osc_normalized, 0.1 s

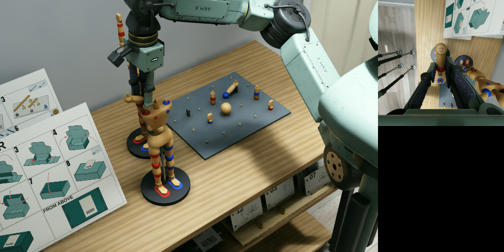R 629 287 341, 1 10 -99, 100 6 1, 20. Base. Camera -206 700 1058, 63 -40 -66, -57 -82 -5

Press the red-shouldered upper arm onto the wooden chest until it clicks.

[0.000, 0.003, -0.002, 0.000, 0.000, 0.000, 1.00, 0.000, 0.000, 0.000]
